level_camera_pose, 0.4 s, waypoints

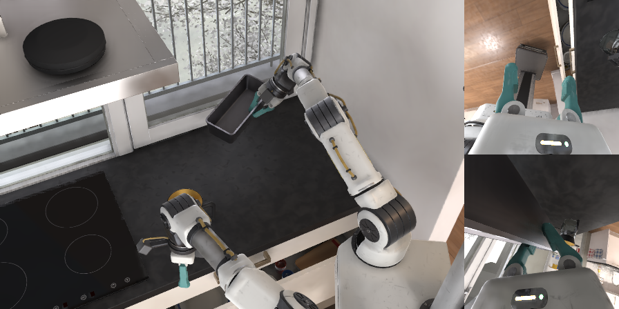R 57 1139 1257, -62 78 -11, 68 46 -58, 3. L -112 1069 668, 0 100 0, 11 0 99, 72. Camera 1355, -1 73 69, 100 1 0
R514785564438578489568546442003 L472767417500600500511500599072

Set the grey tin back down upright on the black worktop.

R541806574434575493539526411000
